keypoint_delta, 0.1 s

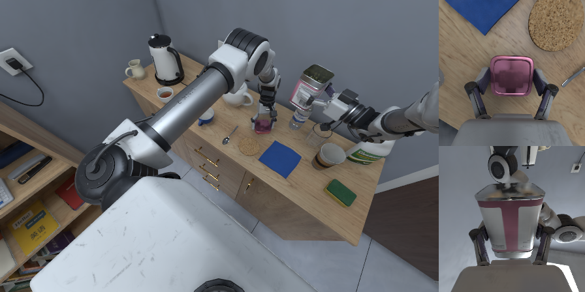R 290 365 431, -65 0 76, -76 0 -65, 73. L 211 650 482, 2 93 -36, -100 0 -5, 81. Camera 673, 0 87 50, 100 0 0

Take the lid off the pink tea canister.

R500500500490499491510499508 L502511496523500500481499498
